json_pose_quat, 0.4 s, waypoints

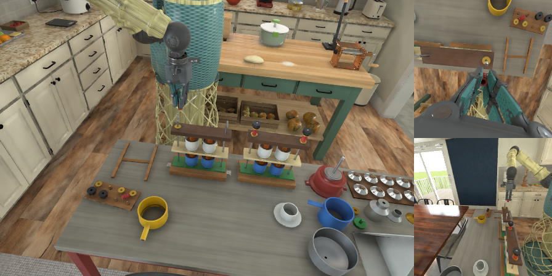R 576 -111 1178, 1 3 -100, -49 -87 -4, 13. Camera 1343 -193 1674, -73 19 -66, 19 98 7
{"arm": {"position": [0.576, -0.111, 1.178], "rotation": [0.018, -0.967, 0.254, -0.003], "gripper": 0.013}}

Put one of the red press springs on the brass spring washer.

{"arm": {"position": [0.594, -0.122, 1.172], "rotation": [0.019, -0.967, 0.254, -0.006], "gripper": 0.009}}
